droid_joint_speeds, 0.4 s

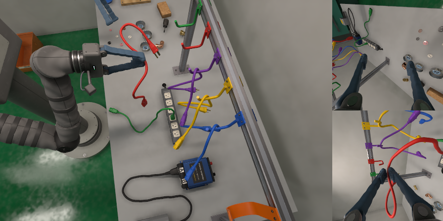R joints 47 11 -25 125 39 -108 -38, 640 -102 424, 96 17 -22, -19 -17 -97, 6. L joints 61 83 -60 126 -98 57 -148, 489 265 232, 44 -55 -71, 1 79 -61, 124. Camera 685 -451 910, 5 34 -94, 100 -6 3

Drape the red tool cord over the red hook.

[0.43, -0.02, -0.22, -0.68, -0.12, 0.62, -0.47, 1.00, 0.00, 0.00, 0.00, 0.00, 0.00, 0.00, 0.00, 0.00]
